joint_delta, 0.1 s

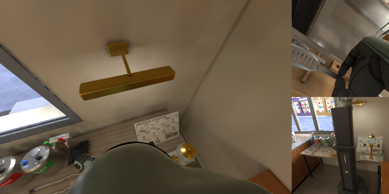R joints -55 3 82 32 -106 -120, 180 311 86, -2 0 -100, -100 2 2, 0, tips 22 43 129, 25 67 131, 8 53 80, -13 49 71. Torso joints 826. Base. Head -18 50. Camera 103 -24 1042, 61 -20 -77, -31 -95 0

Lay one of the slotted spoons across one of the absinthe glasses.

R499500500500500501500t500504498i501496498m500500500r500500500 B498500504 E500500
